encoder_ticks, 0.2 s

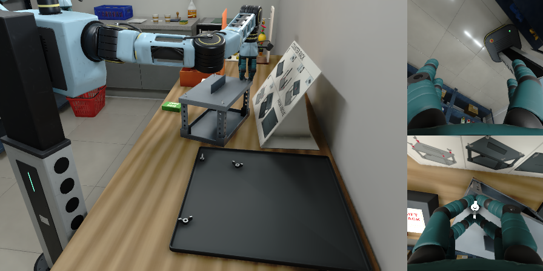R joints 73 72 -59 79 -98 104 -27, 477 -495 1032, 0 0 -100, -86 -52 0, 0, tips 19 -6 131, 19 8 130, -19 4 130, -19 -6 130. L joints 153 74 -116 128 -55 107 -64, 311 270 1173, 0 0 -100, -48 -88 0, 112, tips 19 66 131, 19 -66 131, -19 -66 131, -19 66 131. Torso joints 714. Base. Camera -597 -903 1404, 76 42 -49, 49 -87 0
2879,2869,1380,2944,934,3226,1742,0,19,-6,131,19,8,130,-19,4,130,-19,-6,130,3788,2885,730,3499,1420,3270,1325,112,19,66,131,19,-66,131,-19,-66,131,-19,66,131,714,0,0,2048

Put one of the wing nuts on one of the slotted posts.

2873,2863,1389,2940,927,3227,2139,0,18,0,128,19,-4,124,-19,-6,125,-19,4,125,3788,2885,730,3498,1420,3270,1325,112,19,66,131,19,-66,131,-19,-66,131,-19,66,131,714,0,0,2048
